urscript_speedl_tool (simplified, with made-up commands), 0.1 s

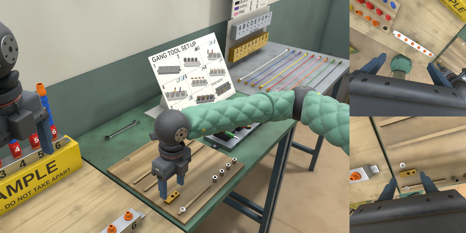R -6 640 638, 0 100 0, 65 0 76, 62. L -257 351 396, 0 100 0, 39 0 92, 110. Camera 1559, 0 53 85, 100 0 0

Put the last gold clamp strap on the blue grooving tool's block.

right: speedl(in_tool([0.004, -0.003, 0.034, 0.00, 0.00, 0.00]), a=5)
right: rq_move(111)
left: speedl(in_tool([0.000, 0.002, 0.000, 0.00, 0.00, 0.00]), a=5)
left: rq_move(0)
